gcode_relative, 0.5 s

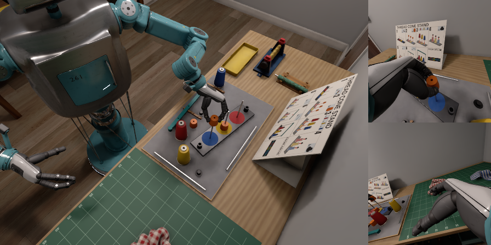R 448 -205 209, 10 86 -50, 99 -12 0, 96, tips 15 -12 123, 21 106 124, 4 106 125. L 569 300 171, 43 -28 -86, -52 -86 2, 26, tips 15 -27 124, 22 -67 125, 4 -69 125. Base. Camera 878 -73 860, -44 33 -84, 59 81 1

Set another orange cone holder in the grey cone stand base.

T2 G91 G1 X0.3 Y-0.4 Z-11.2 A0.0 B0.0 C0.0 S10.7
